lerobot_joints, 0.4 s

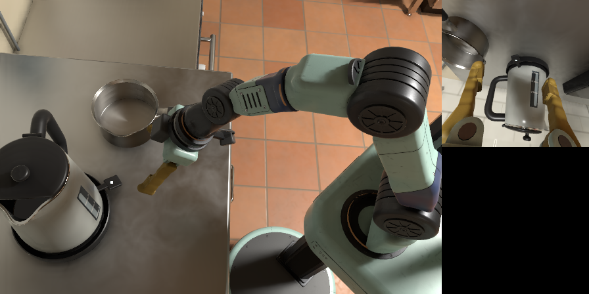R joints 66 25 110 30 19 -46, 254 -338 147, 35 -36 -87, 72 69 0, 100. Torso joints 817. Camera 417 -75 776, -38 -28 -88, -73 68 9
{"j1.pos": 65.7, "j2.pos": 25.0, "j3.pos": 109.9, "j4.pos": 30.5, "j5.pos": 19.2, "j6.pos": -46.0, "grip.pos": 100, "t1.pos": 816.5}

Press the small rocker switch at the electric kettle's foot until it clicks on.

{"done": true}
